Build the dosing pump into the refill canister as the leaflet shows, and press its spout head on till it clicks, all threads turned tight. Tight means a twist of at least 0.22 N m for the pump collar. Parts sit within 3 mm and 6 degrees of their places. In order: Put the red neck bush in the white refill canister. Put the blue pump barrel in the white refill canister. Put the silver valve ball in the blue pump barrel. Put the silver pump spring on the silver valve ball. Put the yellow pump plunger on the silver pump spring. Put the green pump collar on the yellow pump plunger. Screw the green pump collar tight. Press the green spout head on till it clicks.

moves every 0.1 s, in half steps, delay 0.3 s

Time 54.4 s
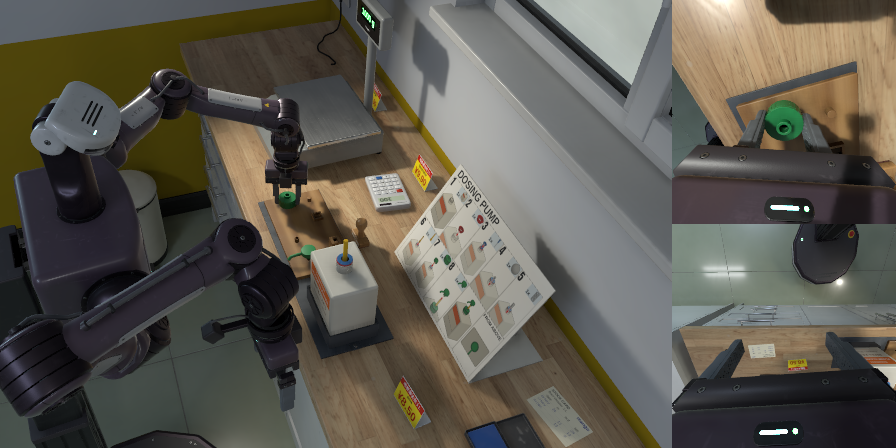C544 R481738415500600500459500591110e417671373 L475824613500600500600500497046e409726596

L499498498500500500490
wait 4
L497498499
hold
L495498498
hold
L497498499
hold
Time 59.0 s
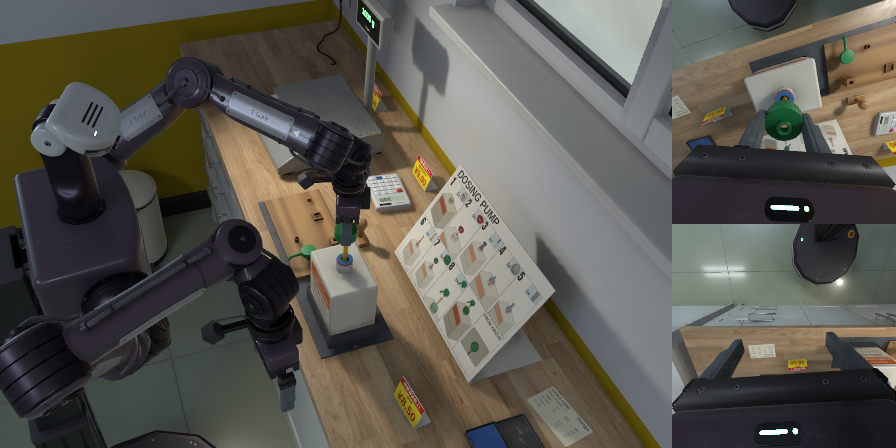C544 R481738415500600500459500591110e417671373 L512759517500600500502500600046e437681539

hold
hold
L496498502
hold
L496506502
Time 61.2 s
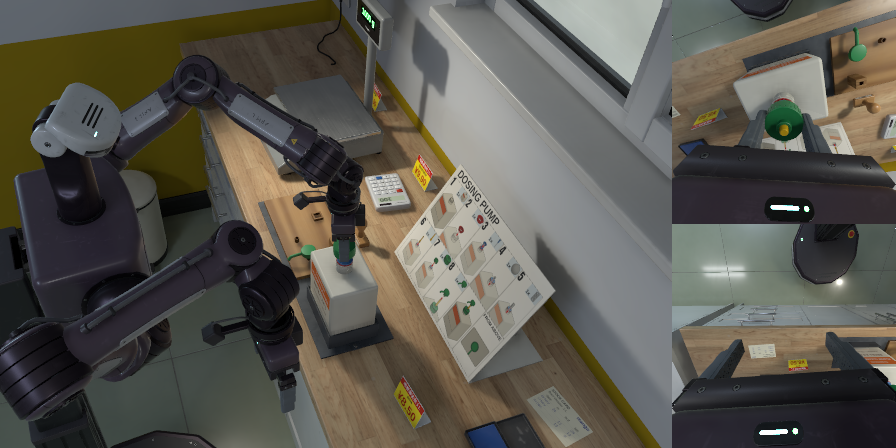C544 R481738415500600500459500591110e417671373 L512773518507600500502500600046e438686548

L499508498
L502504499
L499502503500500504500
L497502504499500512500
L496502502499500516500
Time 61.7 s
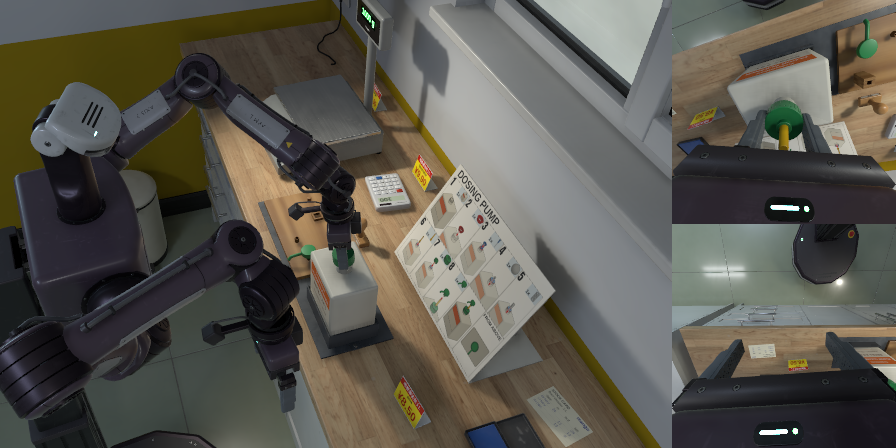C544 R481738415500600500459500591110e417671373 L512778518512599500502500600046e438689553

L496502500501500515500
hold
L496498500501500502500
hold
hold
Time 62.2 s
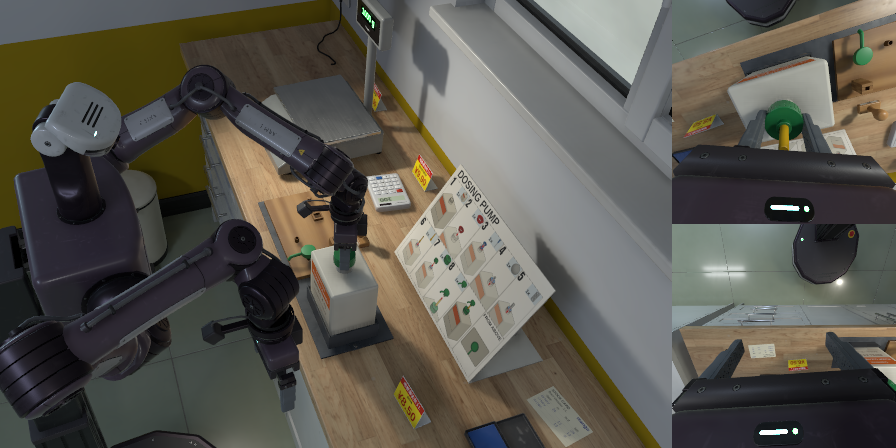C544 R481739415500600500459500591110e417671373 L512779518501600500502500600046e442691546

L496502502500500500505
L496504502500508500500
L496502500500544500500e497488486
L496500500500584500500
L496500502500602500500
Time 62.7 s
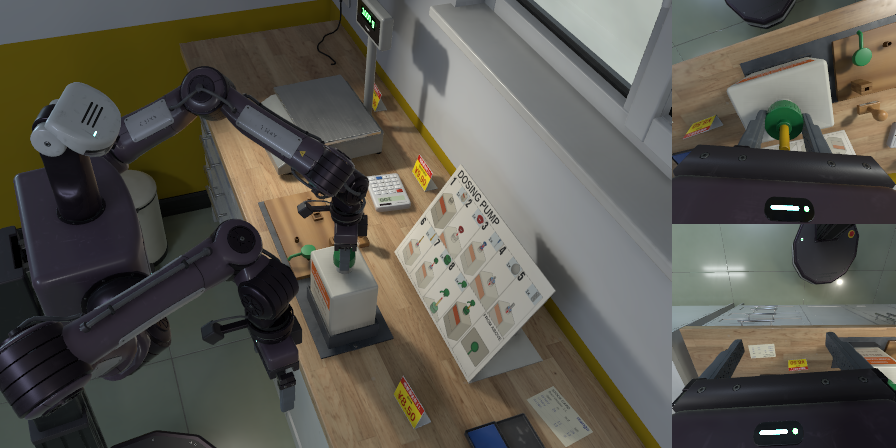C544 R481738415500600500459500591110e417671373 L512779518501600500505500600046e442691545

L496500502500606500500e498492487
L496500502499604498500e500498496
L496500502500604500500e503502496
L496500502502604499500e504504498
L498500501499604498500e504506498
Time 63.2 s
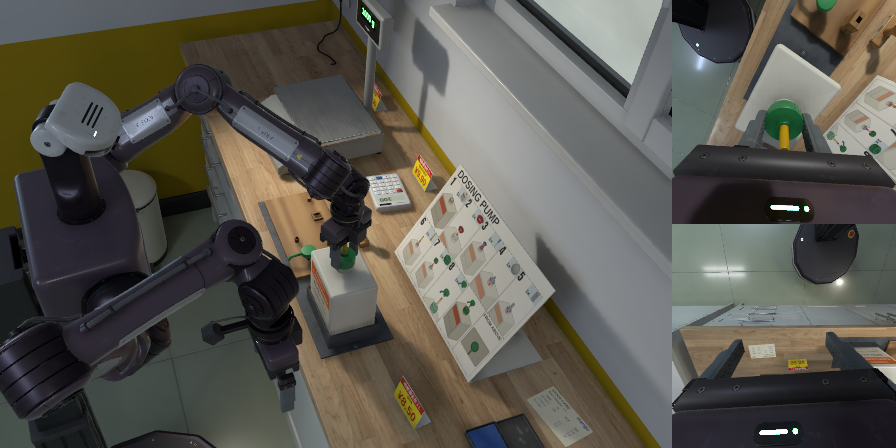C544 R481738415500600500459500591110e417671373 L512779518500600500577500564046e440687542

L498500501499604498500e503504496
L498500501501604497500e503504496
L498500501499606498500e504506500
L498500501499606498500e504504498
L498500501501604497500e503502496
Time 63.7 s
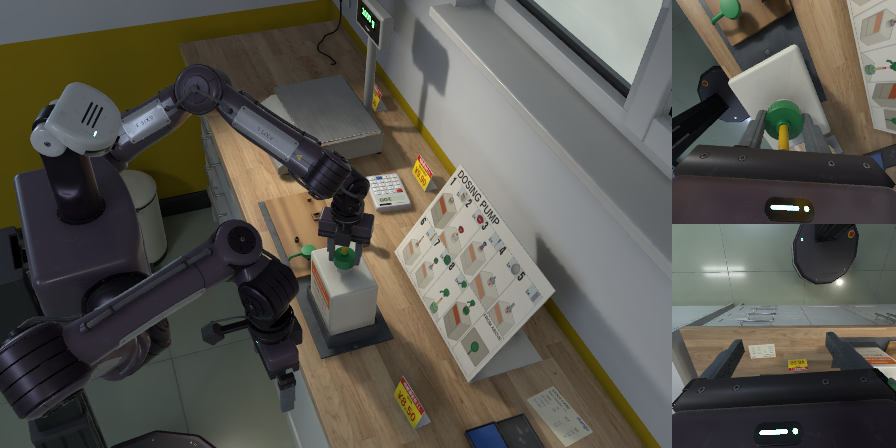C544 R481738415500600500459500591110e417671373 L512779518500600500595500469046e440687542

L498500501499604498500e502504499
L498500501499606498500e502504499
L498500501499606498500e502502499
L498500501499604498500e503504501
L497500499499604498500e502504499
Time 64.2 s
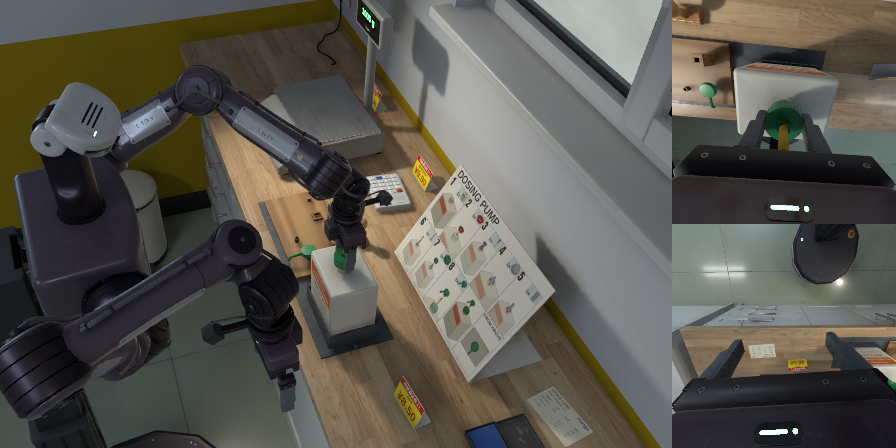C544 R481738415500600500459500591110e417671373 L512779518500600500514500401046e440687542

L496500500499606498500e503504501
L496500500499606498500e503504501
L496500500500604500500e503502496
L496500500500604500500e503502496
L496500500500606500500e502502499
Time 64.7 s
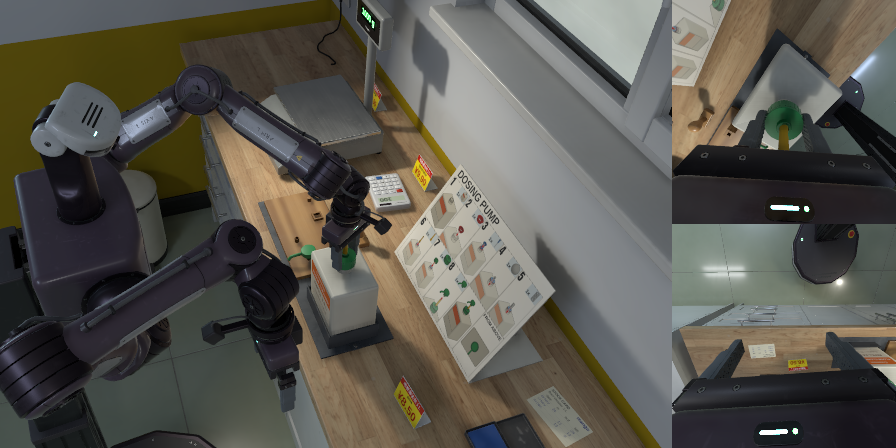C544 R481738415500600500459500591110e417671373 L512779518500600500430500429046e440687542

L496500500500604500500e503504496
L496500500500604500500
L496500500500598500500
L496500500500560500500
L496500500500520500500
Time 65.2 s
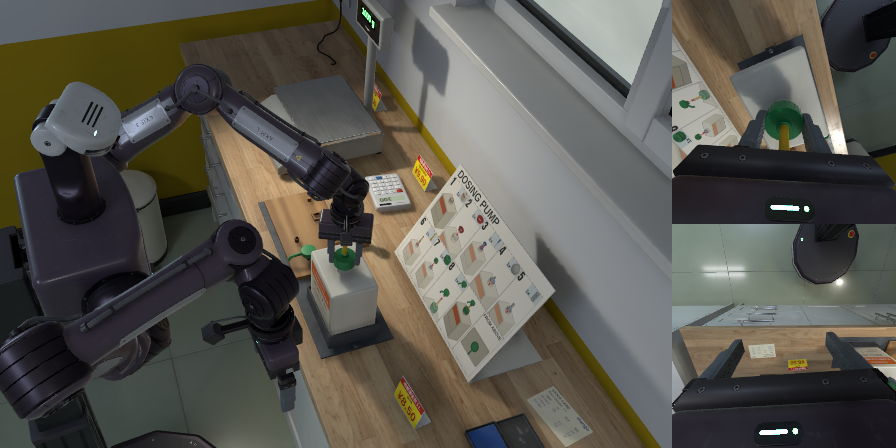C544 R481738415500600500459500591110e417671373 L512780518500600500405500532046e440685541

hold
hold
L496500502500500500512
hold
hold
hold
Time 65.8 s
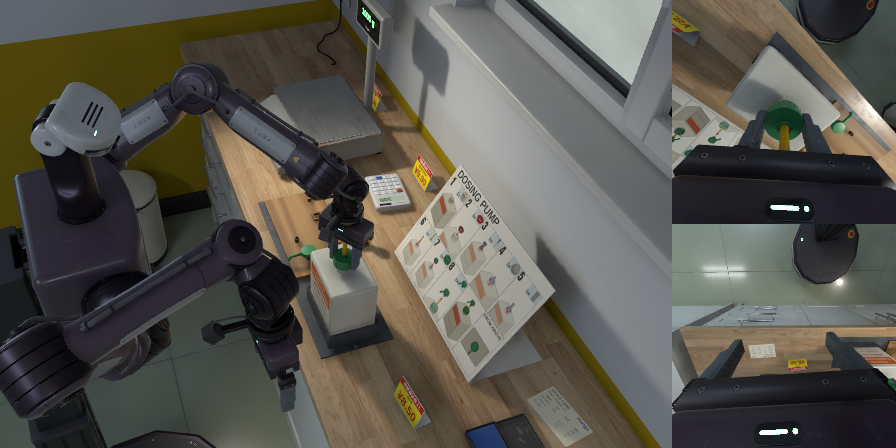C544 R481738415500600500459500591110e417671373 L512780518500600500417500556046e439684539

hold
hold
L498498501499476498500
L498498501499432498500
L497498504498404501500
L497498504498398501500
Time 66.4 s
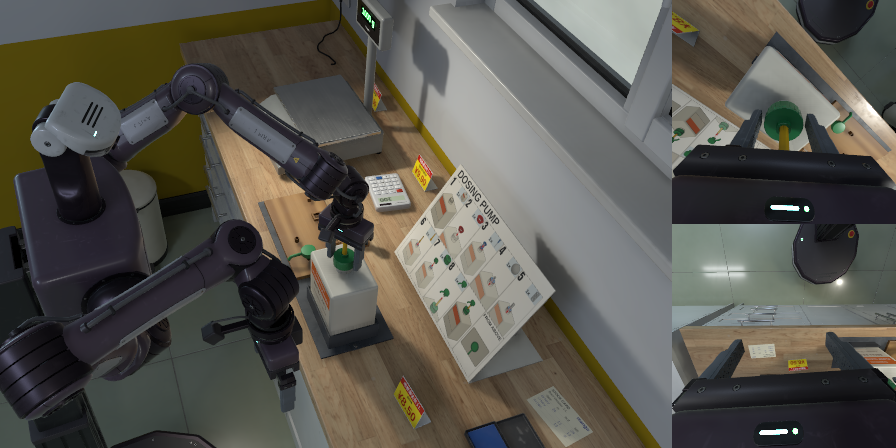C544 R481738415500600500459500591110e417671373 L512780518500600500417500556058e439684539

L496500502500398500500
L496498502500396500500
L496498500500396500500
L496498500500398500500
L496498502500396500500e509522505
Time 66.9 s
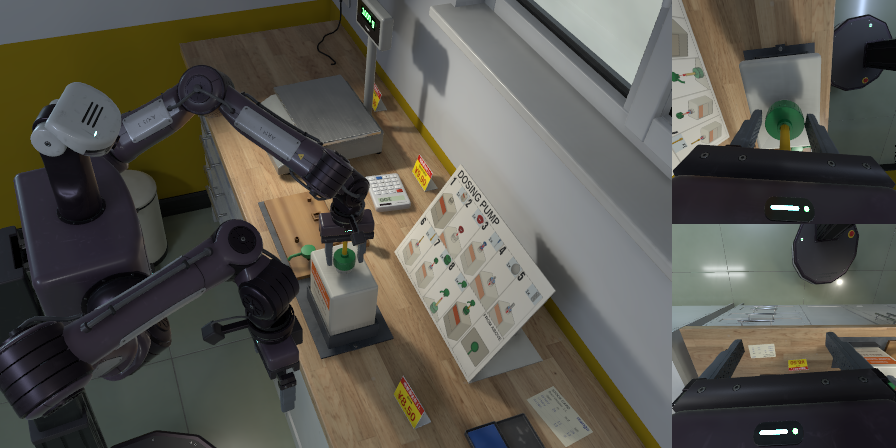C544 R481738415500600500459500591110e417671373 L512780518500600500403500475058e441689544

L496500502500396500500e505510497
L496500502500398500500e504504494
L496498500500398500500e502502495
L497498499500396500500e502502495
L498498501500396500500e502502495
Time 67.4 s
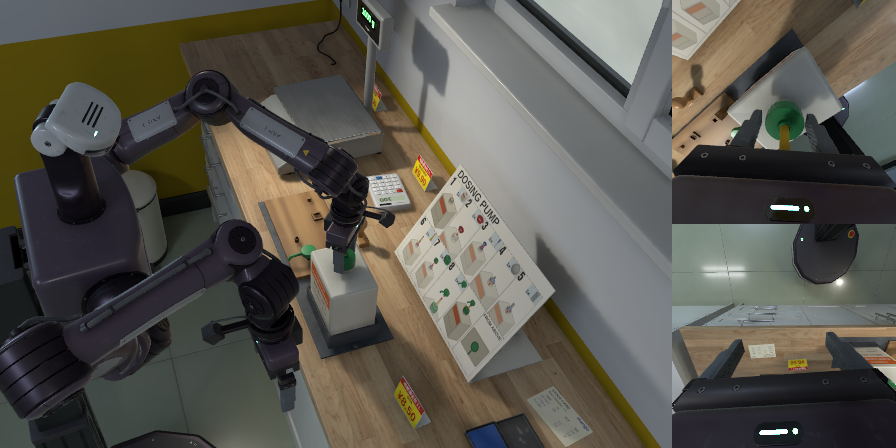C544 R481738415500600500459500591110e417671373 L512780518500600500470500405058e443694547

L496500502500396500500e503506496
L496500502500396500500e500502496
L496498502500396500500e499498494
L496498502500398500500e500500496
L496498500500398500500e501504497
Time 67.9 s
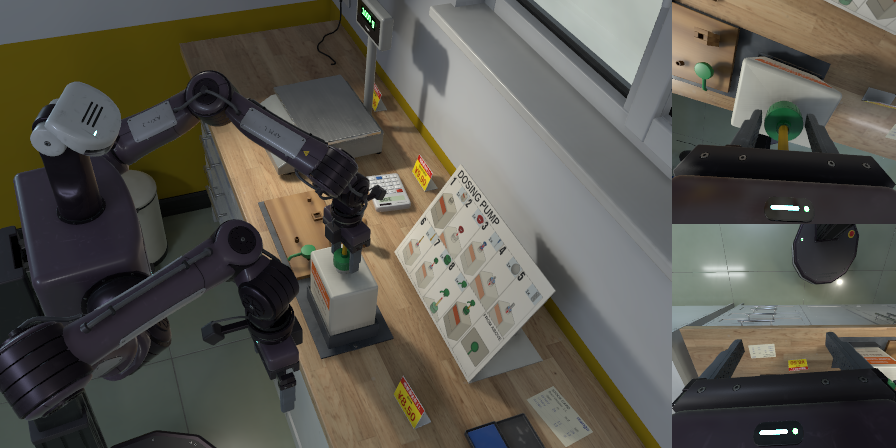C544 R481738415500600500459500591110e417671373 L512780518500600500564500423058e443695547

L496498500497396499500e502502499
L496500502497396499500e503500496
L496500502500396500500e504504494
L496498500500396500500e504504494
L496498502500396500500e504504494
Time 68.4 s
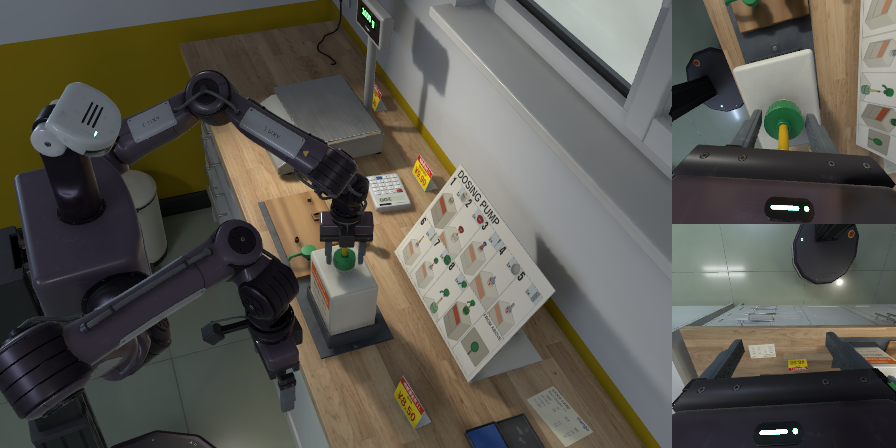C544 R481738415500600500459500591110e417671373 L512780518501600500599499513058e443694547

L496498502498396501484e505506496
L496500500498396501500e505510497
L496500502500424500500
L496498502500472500500
L496498502500524500500
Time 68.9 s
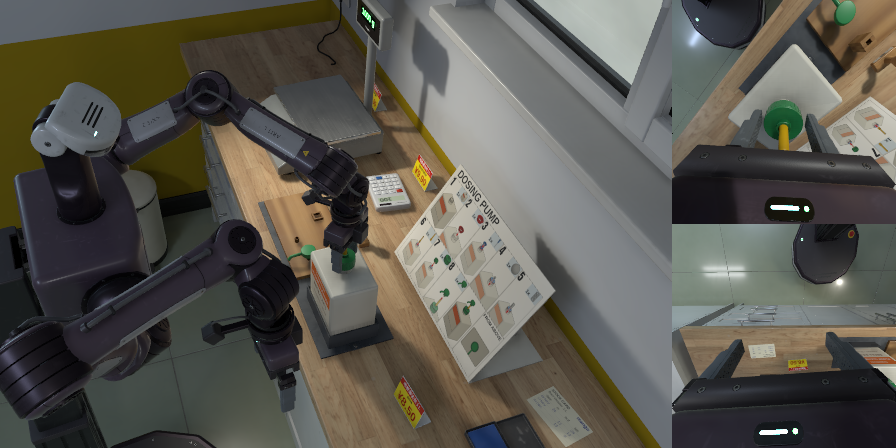C544 R481738415500600500459500591110e417671373 L512780518500600500542500591058e443695547

L496498502500572500500
L496498500500600500493
L496498500499608498504
L496498502499608498500
L496498502502608499500e494476478
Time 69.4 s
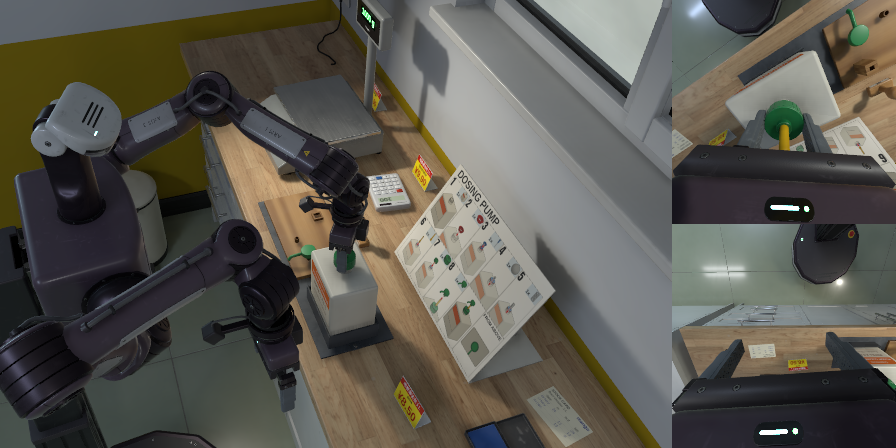C544 R481738415500600500459500591110e417671373 L512780518500600500535500594047e443694547

L496498502502608499500
L496498502501606497500
L496498502499606498500e499498494
L498498501500608500500e504508498
L498498501502608499500e503504496
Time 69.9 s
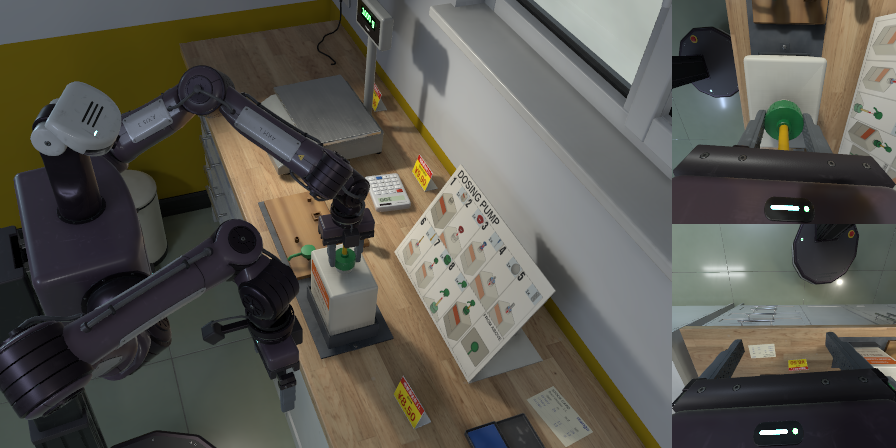C544 R481738415500600500459500591110e417671373 L512780518500600500599500516047e441688543

L498500501501606497500e501500497
L496498500499606498500e501502497
L496498500499608498500e502504499
L496498502499608498500e504504498
L498498501499608498500e504504498
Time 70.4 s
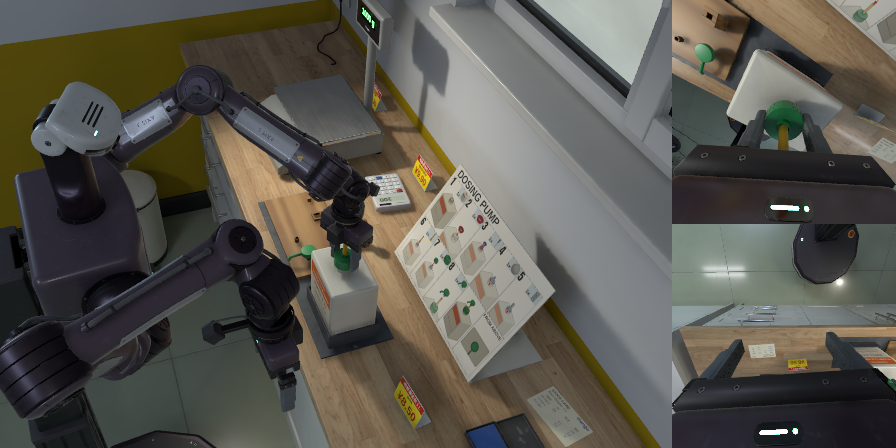C544 R481738415500600500459500591110e417671373 L512780518500600500564500423047e441687542

L498498501500608500500e504504498
L497498499500606500500e503502496
L496498500499606498500e501500497
L496500500499608498500e500504500
L496498502499608498500e504508500
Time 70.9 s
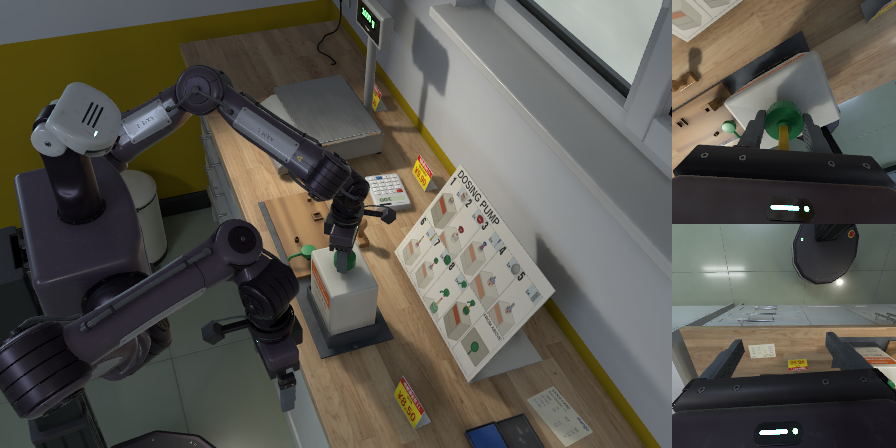C544 R481738415500600500459500591110e417671373 L512780518500600500466500406047e441687542

L498498501500608500500e503504496
L498498501500608500500e504502494
L497498499500608500500
L496498500499608498500
L496498500499608498500
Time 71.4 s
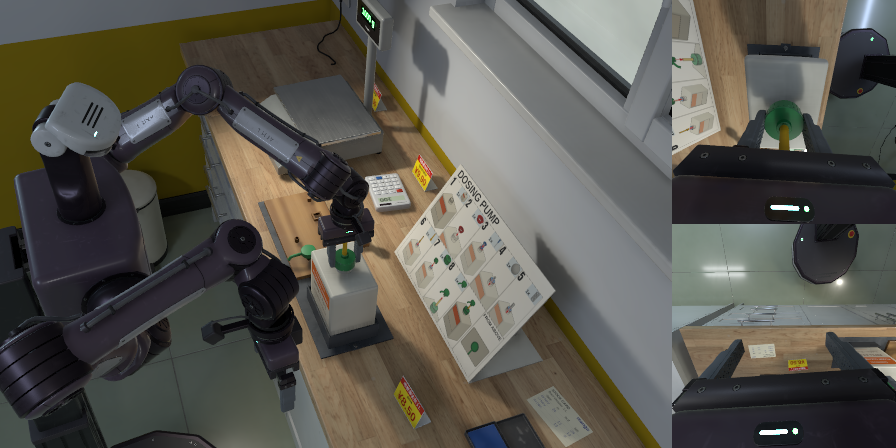C544 R481738415500600500459500591110e417671373 L512781518500600500402500481047e441687542

L496498502500582500500
L496498502500538500500
hold
hold
hold
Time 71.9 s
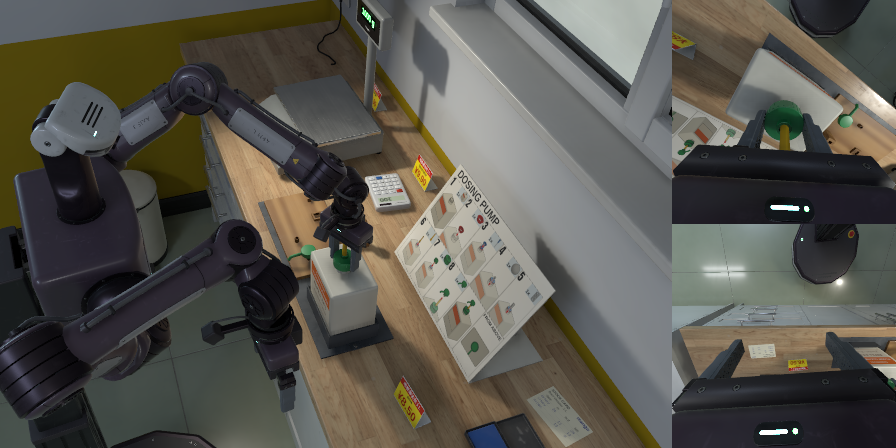C544 R481738415500600500459500591110e417671373 L512781518500600500429500570047e439683538

L496498502499498498511
hold
L498498501500500500500
hold
hold
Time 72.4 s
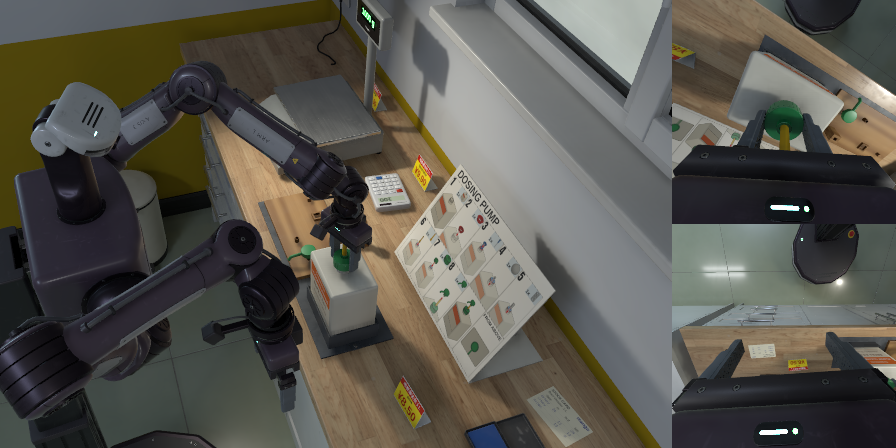C544 R481738415500600500459500591110e417671373 L512781518500600500431501573047e438682538

hold
L496500500500476500500
L496500500500432500500
L496498502499402498500
L496498502499396498500
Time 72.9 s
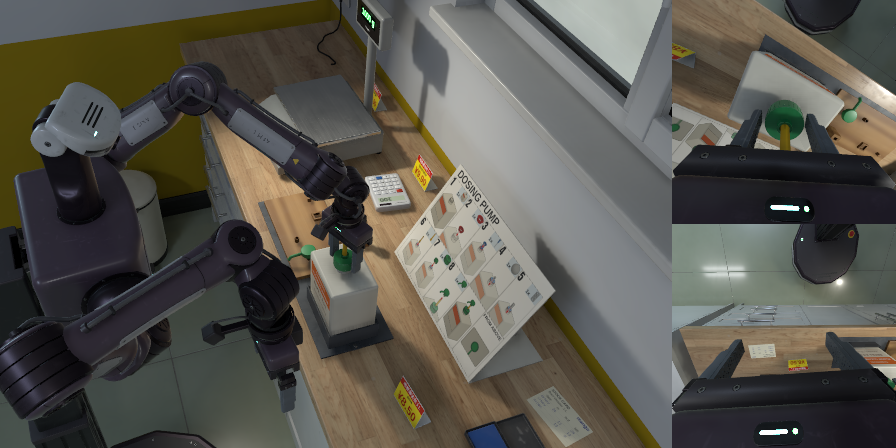C544 R481738415500600500459500591110e417671373 L512781518500600500426500567058e439683538

L496498502500394500500
L496500502498394501500
L496498502498394501500
L496498502500396500500
L496498500500396500500
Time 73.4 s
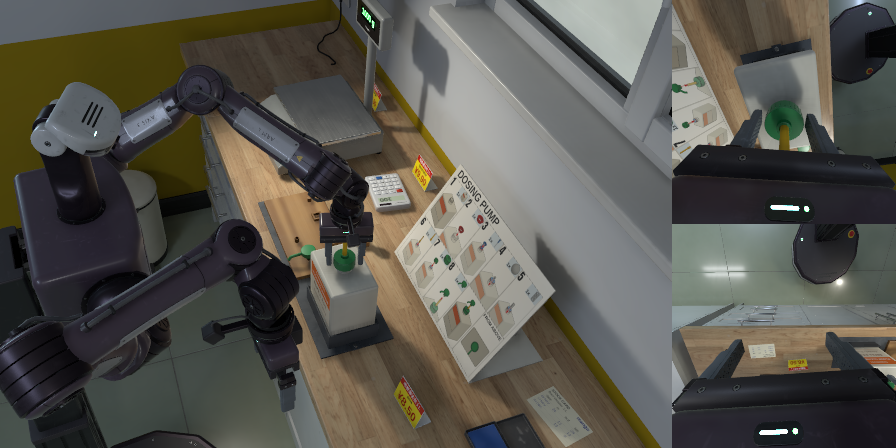C544 R481738415500600500459500591110e417671373 L512781518501600500401501485058e441688543

L496500500500394500500
L496500502500394500500e508516498
L496500502500394500500e504502494
L497498499500394500500e503500492
L496498500500394500500e502502495
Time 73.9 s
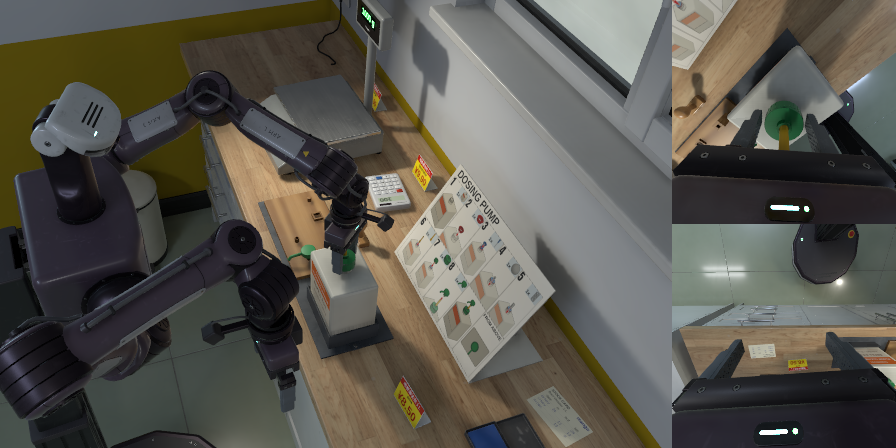C544 R481738415500600500459500591110e417671373 L512781518500600500462500407058e443695547

L496498502500394500500e502504495
L496498502500396500500e501504497
L496498502500396500500e502502495
L496498502500394500500e502502495
L496498502499394498500e503502496
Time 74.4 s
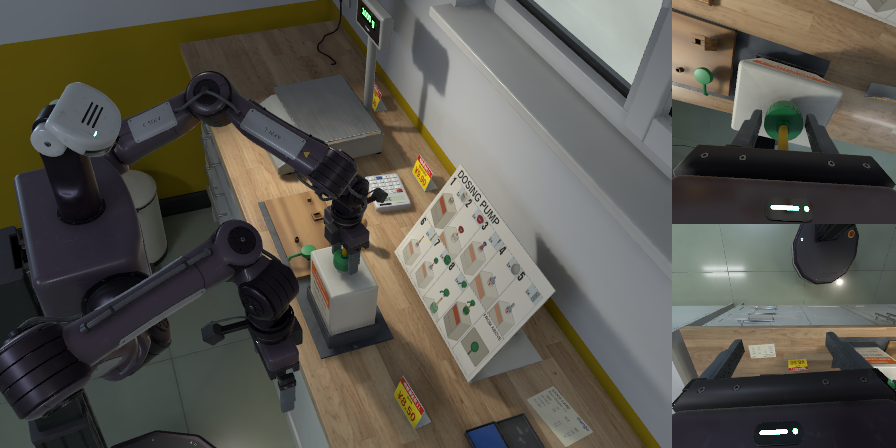C544 R481738415500600500459500591110e417671373 L512781518500600500560500420058e444695547

L496500500497394499500e502502499
L496498500498394501500e502502495
L496498502500394500500e503502492
L496500502500394500500e504504494
L496500502498394501500e505504496
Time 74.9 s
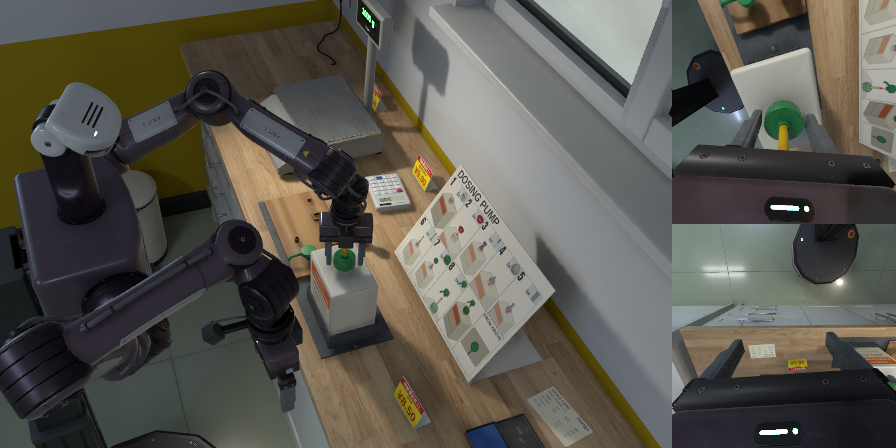C544 R481738415500600500459500591110e417671373 L512781518501600499600499509058e443695547

L496498502498394501500e504502494
L496498502500394500500e502502495
L496498500500394500484e503506496
L496498500500394500500e503506496
L496500502500422500500
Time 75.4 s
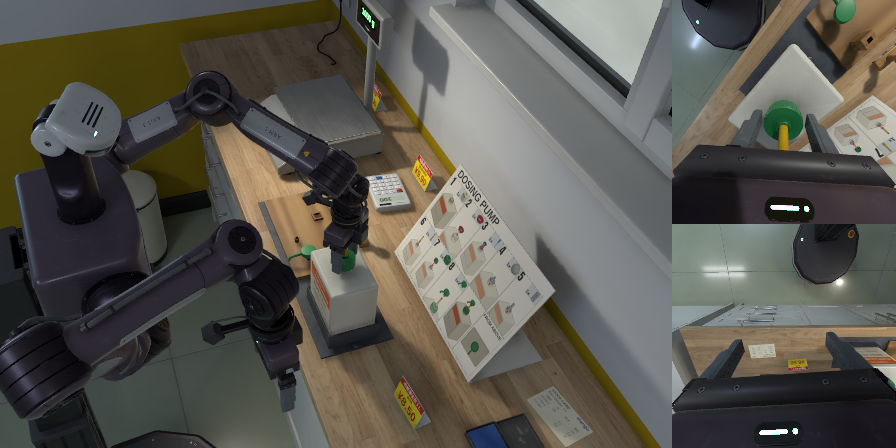C544 R481738415500600500459500591110e417671373 L512781518500600500543500590058e443695547

hold
L496498502500522500500e498492492
L496500502500570500500
L496500500500596500493
L496500500500600500504
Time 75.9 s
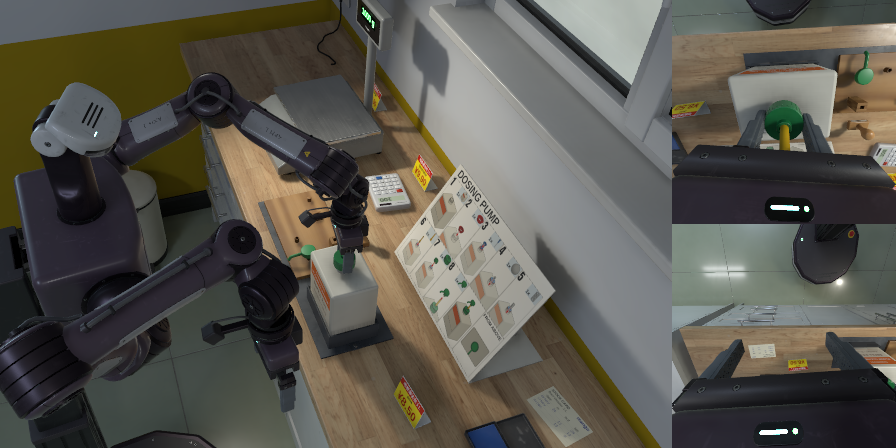C544 R481738415500600500459500591110e417671373 L512781518500600500483500598047e444696547

L496500500500600500500
L496500500500602500500
L496500500500602500500
L496500502500600500500e498490487
L496500502500600500500e501498493
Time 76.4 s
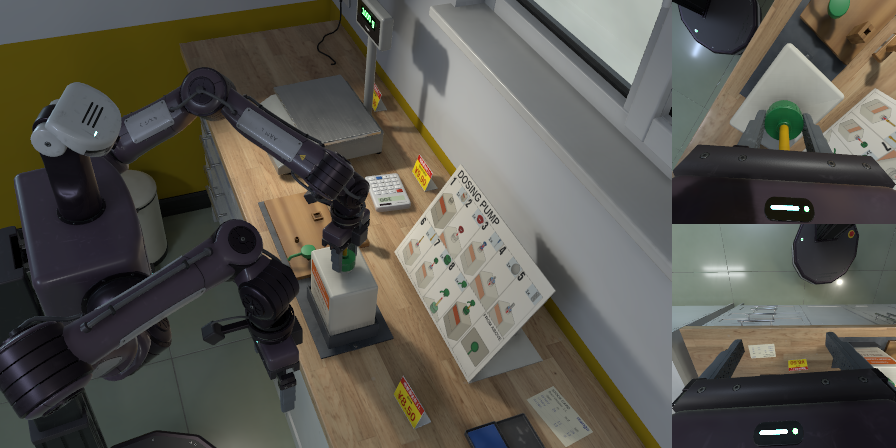C544 R481738415500600500459500591110e417671373 L512781518500600500567500574047e442691545

L496500502500600500500e502502495
L496500502500600500500e502502495
L496500502500600500500e503504496
L496500502499602498500e504504498
L498500501499602498500e504504498
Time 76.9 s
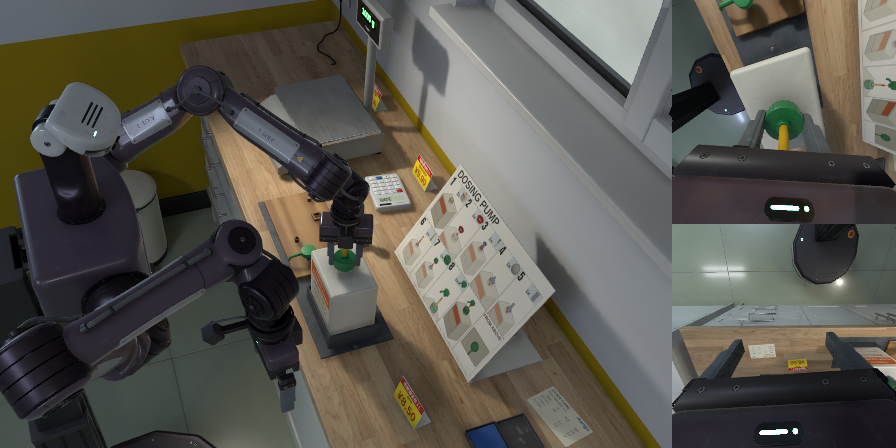C544 R481738415500600500459500591110e417671373 L512781518500600500599500486047e441688542

L498500501501600497500e504506498
L498500501501600497500e502504499
L498500501500602500500e502502495
L498500501500602500500e503502496
L496500500499600498500e503504501
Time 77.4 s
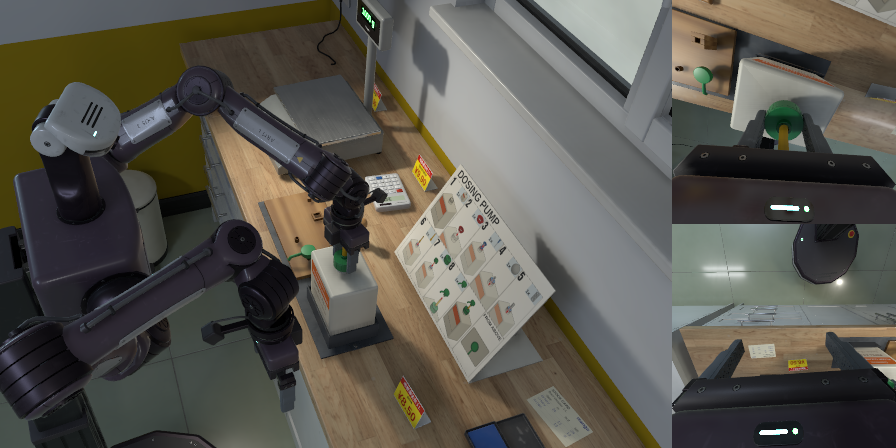C544 R481738415500600500459500591110e417671373 L512781518500600500535500406047e441688542

L496500500499600498500e503502496
L498500501500602500500e503504496
L498500501500602500500e503504496
L497500499499600498500e504506498
L497500499501600497500e502504499
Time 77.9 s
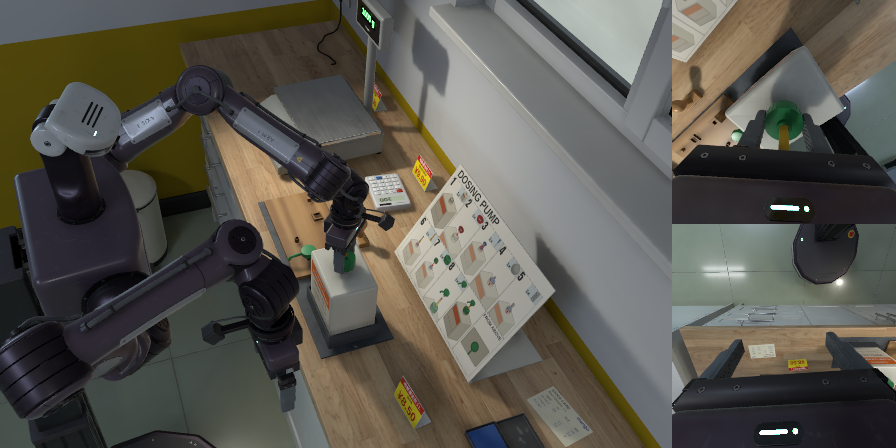C544 R481738415500600500459500591110e417671373 L512781518500600500449500414047e441687542

L498500501500602500500e502502495
L498500501500602500500e503504496
L496500500501594497500
L496500500499582498500
L498498501499558498500
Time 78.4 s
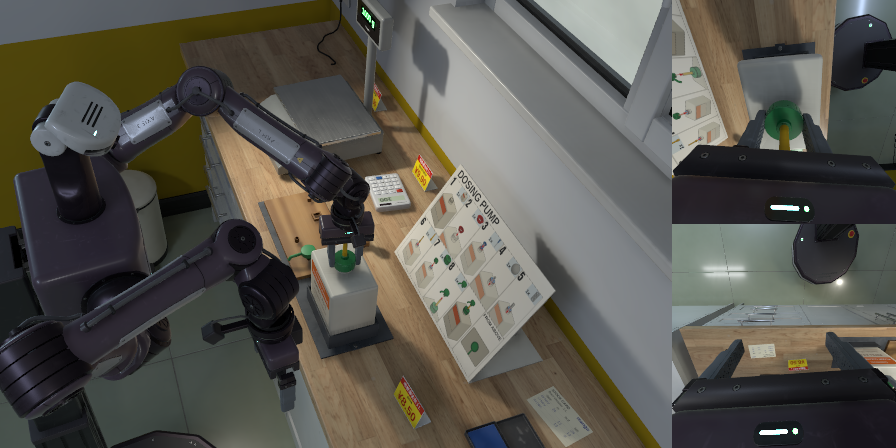C544 R481738415500600500459500591110e417671373 L512781518500600500400500494047e441687542

L498498501500528500500
L496498502
hold
hold
L496498502499520498500
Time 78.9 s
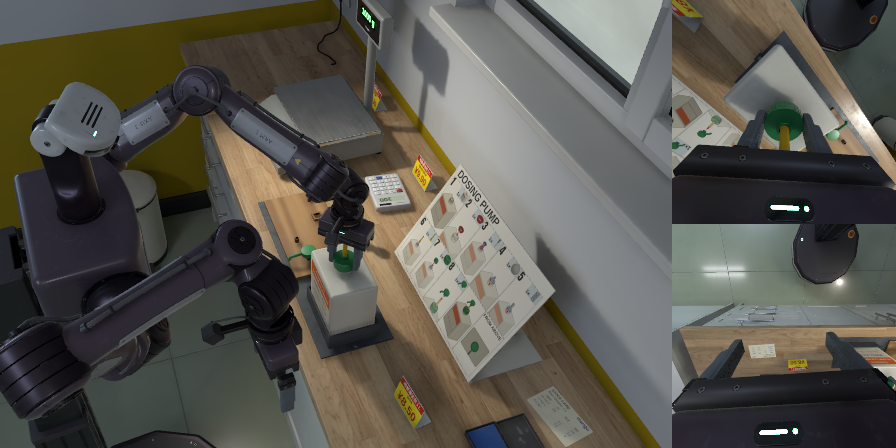C544 R481738415500600500459500591110e417671373 L512781518500600500411500545047e440685540

L496498502499534498500
L498498501500524500500
hold
hold
L496498500499504498513
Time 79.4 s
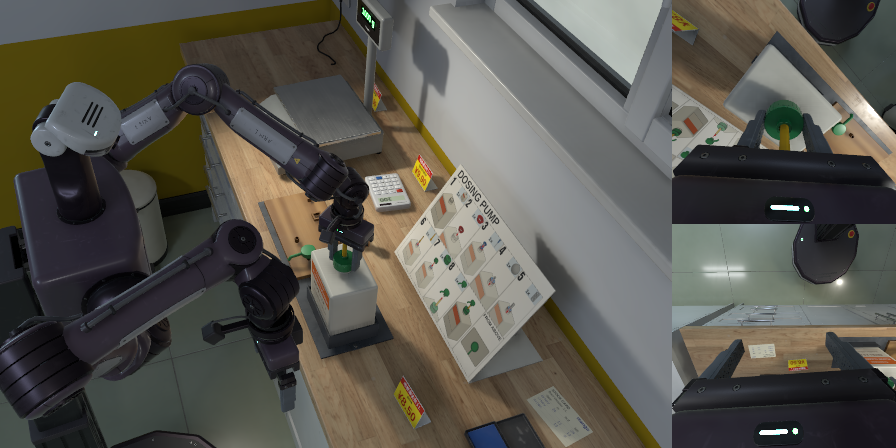C544 R481738415500600500459500591110e417671373 L512781518500600500418500557047e439684539

hold
hold
hold
hold
L496500502
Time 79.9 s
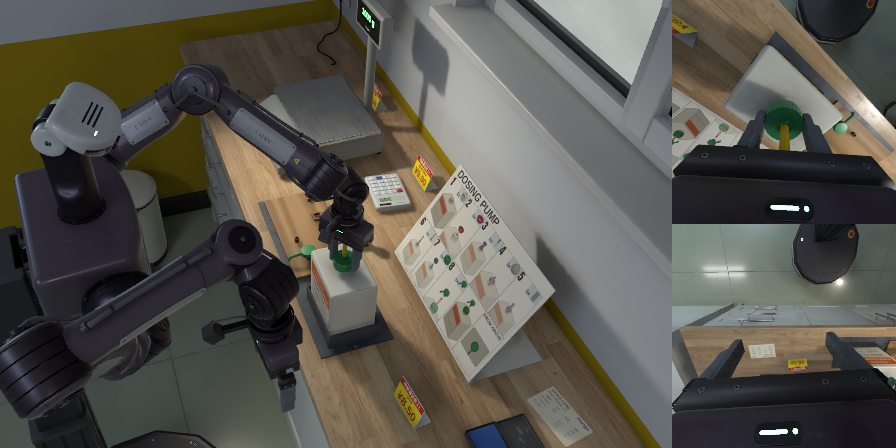C544 R481738415500600500459500591110e417671373 L512781518500600500418500557047e439684539

hold
hold
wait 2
L496482502500492500500
L496462502500482500500
L496444502500474500500
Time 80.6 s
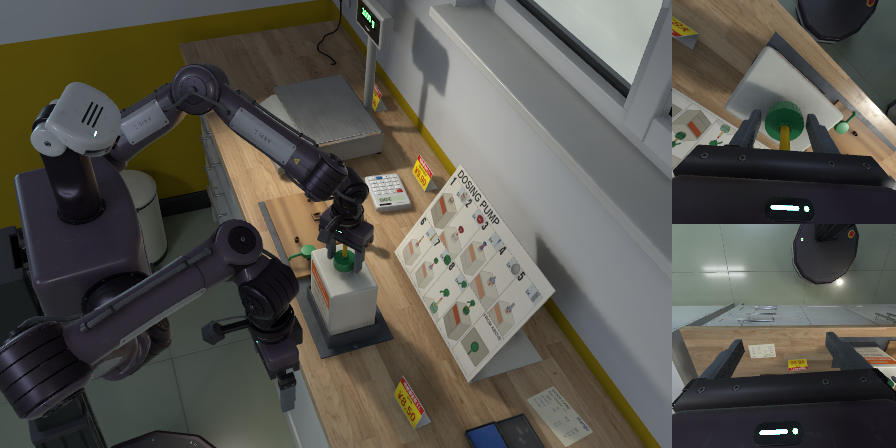C544 R481738415500600500459500591110e417671373 L512782518500600499419501558060e439684540

L496432500500466500500
L495430503499462498500
L493436508497464499500
L485452520494464496500
L479468530490466494494
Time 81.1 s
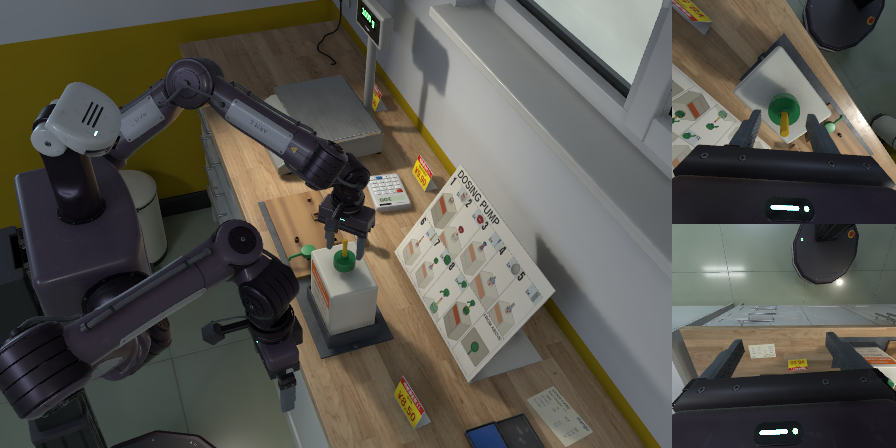C544 R481738415500600500459500591110e417671373 L512770518500600500409501541060e437680539

L474482542487466491500
L469492546486468489500
L467500547486468489500
L469502546486468489500
L472506543485468487500
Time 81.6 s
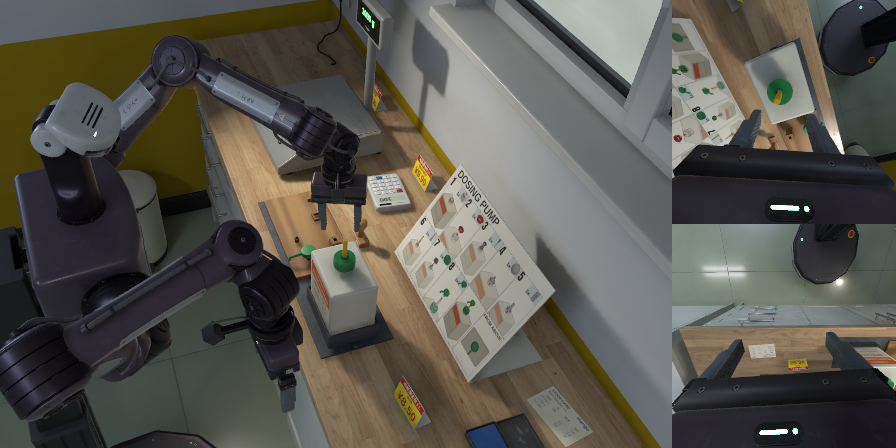C544 R481738415500600500459500591110e417671373 L509759524507600493401507507060e429675551

L475510541485468487500
L476516538483470488500
L477524536483470488500
L479530535485468487500
L482532531486468489500
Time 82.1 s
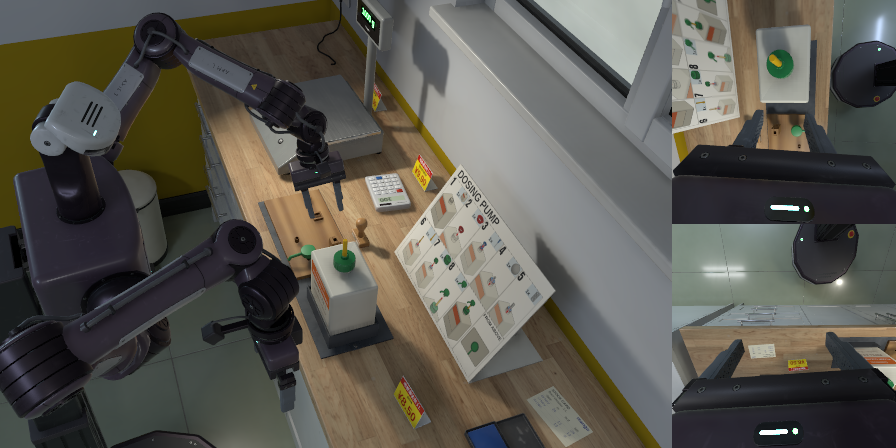C544 R481738415500600500459500591110e417671373 L501760537522596483405517475054e415680575

L483536528486468489500
L484540528485468487500
L485546525485468487500
L487548524485468487500
L488550521485468487500
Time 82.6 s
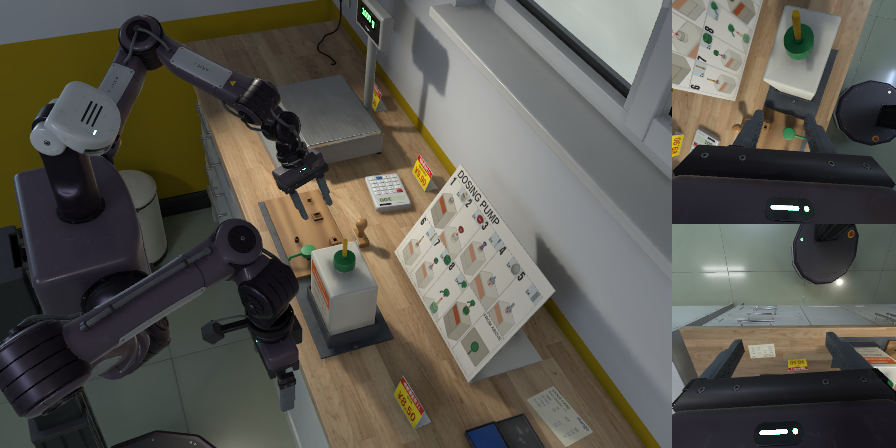C544 R481738415500600500459500591110e417671373 L496769546539590479420521444054e402691590

L488550521483468488500
L488550521483468488500e467560523
L487550524485468487500e467560518
L487550524485468487500
L488550521485470487500
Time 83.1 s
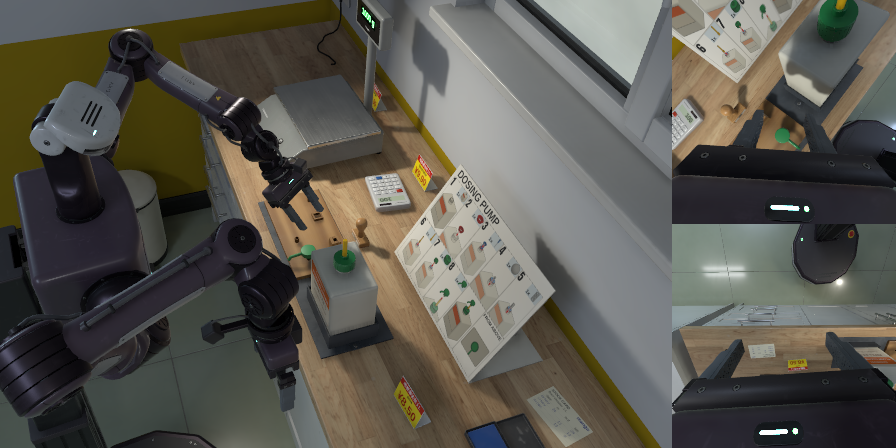C544 R481738415500600500459500591110e417671373 L493784553557580481447518417054e389708600

L491552518485468487500
L492554515486468489500e485548505
L494552514486470489500
L495550512488472488500
L496538506490476489500
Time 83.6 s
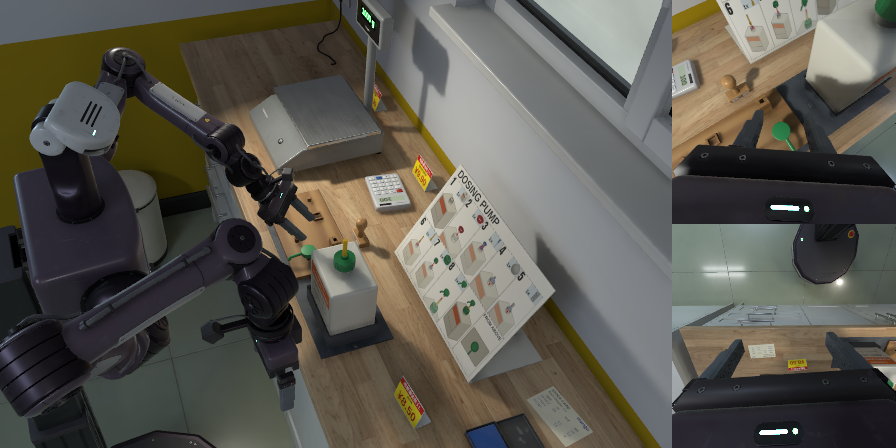C544 R481738415500600500459500591110e417671373 L491799559570571490477509403054e382721603

L497526504492484493500
L498514501496492497500
hold
hold
hold
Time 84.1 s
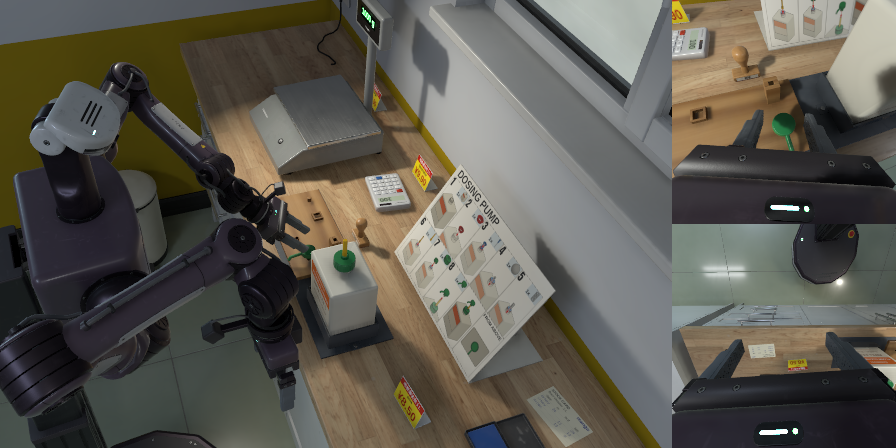C544 R481738415500600500459500591110e417671373 L490810562577564499498500400054e382727603

hold
hold
L499498498
hold
L499498498
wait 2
L508508498
L516518497
L513528498
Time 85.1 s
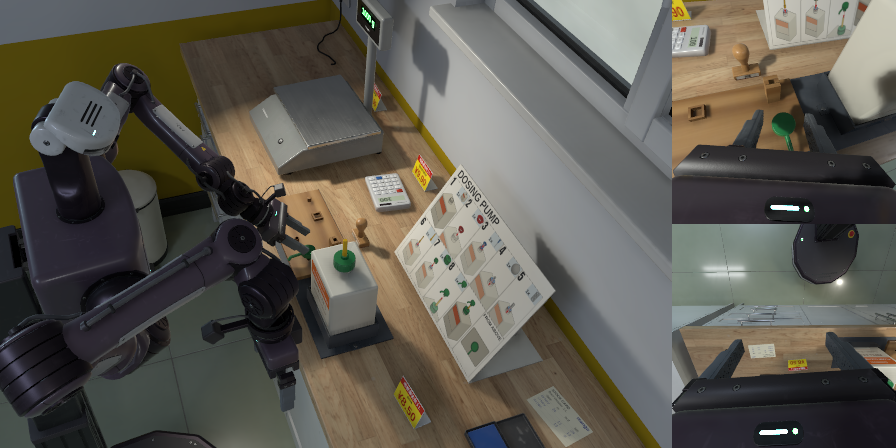C544 R481738415500600500459500591110e417671373 L491810561577564499499500400054e383727603

L505532497
L499528498e512520497
L497522499499500498460e499524498
L496512502499500498460e501516497
L498504501500500500460
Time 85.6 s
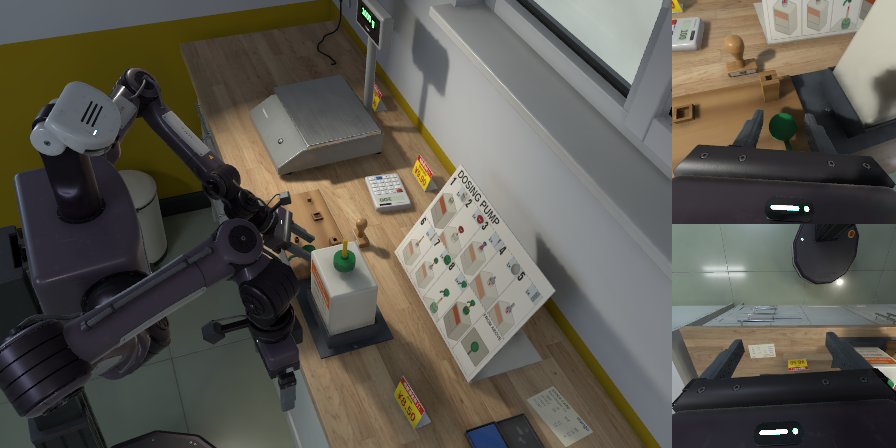C544 R481738415500600500459500591110e417671373 L494817561577564499499500400054e388730602

hold
hold
L497498499500500500460
hold
hold
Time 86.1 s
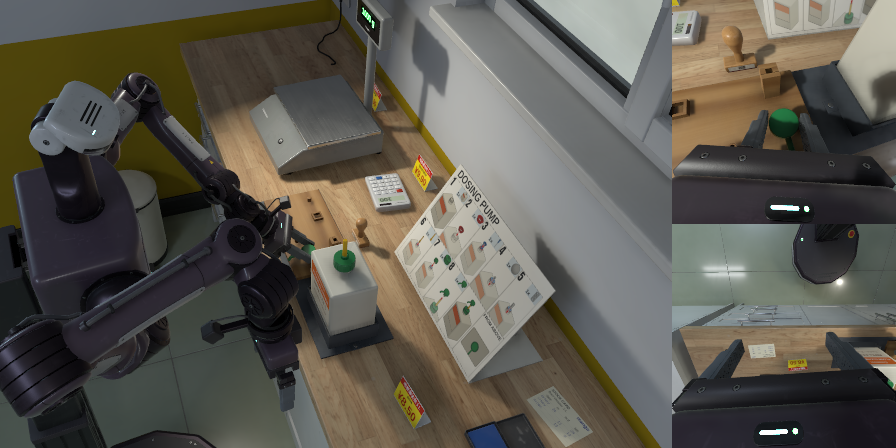C544 R481738415500600500459500591110e417671373 L494819561577564499499500400037e388733602

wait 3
L497478499
L499454498
L499428494
L499414489
L500406487
